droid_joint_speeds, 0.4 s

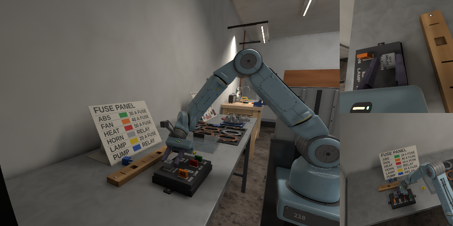R joints 80 37 10 108 62 57 31, 362 -473 64, 83 0 -56, -1 -100 -1, 39. Torso joints 458. Base. Camera 842 -182 323, -85 -49 -16, -50 86 2

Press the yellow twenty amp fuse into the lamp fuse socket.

[0.03, -0.14, -0.02, -0.08, -0.46, 0.05, -0.26, 0.46, 0.000, 0.000, 0.000, 0.000]
